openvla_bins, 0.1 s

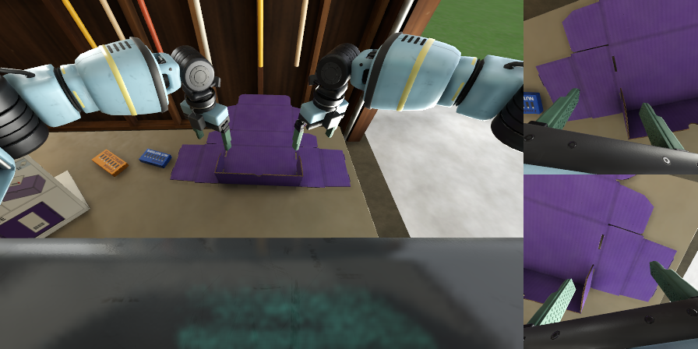R 149 -104 591, -4 57 82, 89 -36 30, 110. L -141 -102 594, 1 56 83, 88 38 -28, 88. Base. Head 0 56. Camera 1400, 0 -56 -83

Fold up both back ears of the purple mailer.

130 122 141 127 142 153 255 126 123 141 127 114 103 255 128 128 128 128 128
